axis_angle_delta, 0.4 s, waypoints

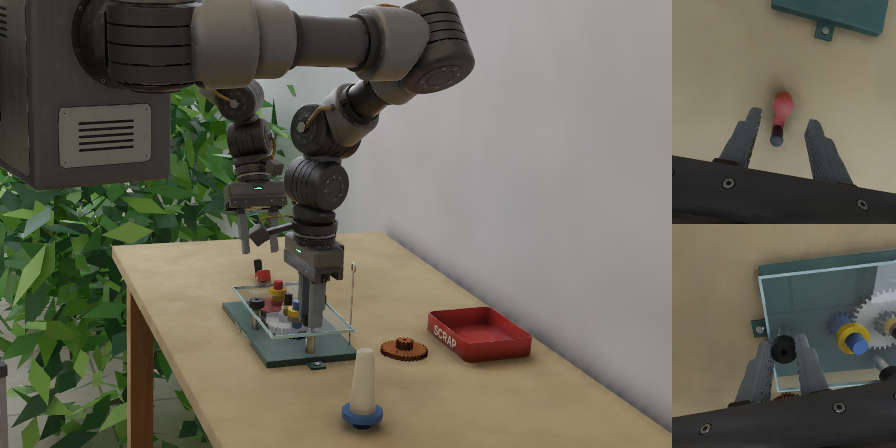R 403 -101 71, 0 0 -100, 12 99 0, 22. L 534 272 64, -11 -42 -90, -97 25 0, 44. Base. Camera -437 -1348 627, 56 79 -26, 82 -56 5

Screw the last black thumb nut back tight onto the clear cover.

right position: 0.0 0.0 -0.4; rotation: -0.01 0.04 -1.00 6.3; gripper: 0.0
left position: 0.0 0.0 0.0
base: 0.0 0.0 0.0
